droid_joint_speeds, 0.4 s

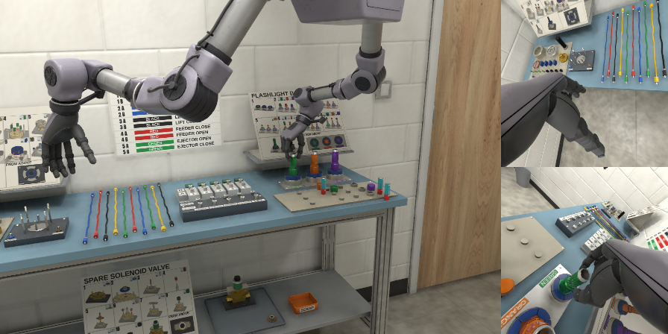R joints 6 28 70 66 -72 -87, 405 -395 982, 1 -1 -100, 38 92 0, 20, tips 15 22 124, 23 71 125, 5 44 74, -11 40 66, -27 37 59. L joints 17 27 85 26 -87 3, 492 451 1140, -37 -5 -93, -93 -7 37, 96, tips 15 12 123, 26 -105 124, 5 -106 125, -16 -106 122, -40 -102 103. Torso joints 780. Base. Camera -441 945 1402, 60 -75 -28, -79 -61 -3

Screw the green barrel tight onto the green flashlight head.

[0.85, -0.35, -1.14, -0.94, -0.92, -1.93, 0.79, 0.000, 0.000, 0.000, 0.000, 0.000, 0.000, 0.000, 0.000, 0.000, 0.000, 0.000, 0.000, 0.000, 0.000, 0.000, 0.00, 0.00, 0.00, 0.00, 0.00, 0.00, 0.00, 0.000, 0.000, 0.000, 0.000, 0.000, 0.000, 0.000, 0.000, 0.000, 0.000, 0.000, 0.000, 0.000, 0.000, 0.000, 0.000, 0.000, 0.000, 0.000]
